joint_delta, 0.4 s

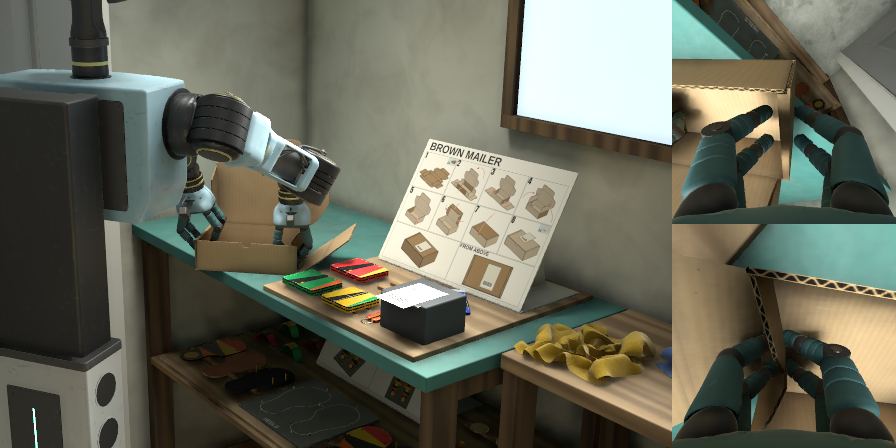R joints 59 20 -67 59 58 -84 -77, 567 -152 867, 1 -1 -100, -37 93 -1, 0, tips 19 -8 130, 19 4 129, -19 4 129, -19 -10 131. L joints 62 24 -81 91 53 -77 -11, 509 38 906, 26 -9 -96, -18 97 -13, 23, tips 19 19 131, 19 -20 131, -19 -20 131, -19 20 131. Torso joints 772. Base. Camera -1336 -968 1561, 90 34 -28, 35 -93 2

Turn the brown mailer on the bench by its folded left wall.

R495493498484504508485500t500523488i500471480m500473481r500534478 L479490488470480531494490t500498500i500508500m500508500r500497500 T499
